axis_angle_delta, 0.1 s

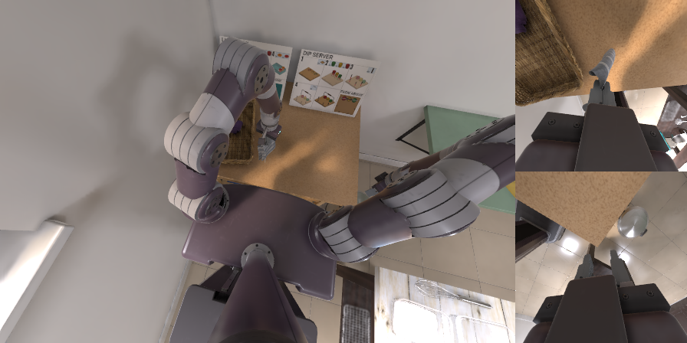R 310 -427 963, 1 -1 -100, 71 -71 1, 34. L 417 72 999, -1 0 -100, -30 -95 1, 5. Base. Camera -3 12 1693, 35 9 -93, 25 -97 0

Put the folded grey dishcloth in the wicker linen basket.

right position: 0.0 0.0 0.0
left position: 2.5 3.4 1.3; rotation: 0.04 -0.02 1.00 15.9; gripper: 0.4
base: 0.0 0.0 0.0
